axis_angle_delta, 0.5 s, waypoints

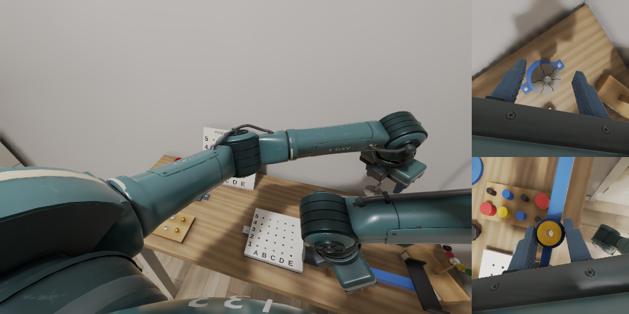R 349 -61 115, 33 -40 -86, -77 -64 0, 35. L 607 -99 153, 44 -25 -86, -50 -86 -1, 62. Base. Head 33 39. Camera 101 47 513, 65 42 -63, 55 -84 0

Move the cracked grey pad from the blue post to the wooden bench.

right position: 0.0 0.0 0.1; rotation: -0.61 -0.78 0.11 0.1; gripper: 2.5
left position: -0.1 0.1 -3.5; rotation: -0.44 0.42 -0.79 0.4
base: 0.0 0.0 0.0
head: -0.1 0.0
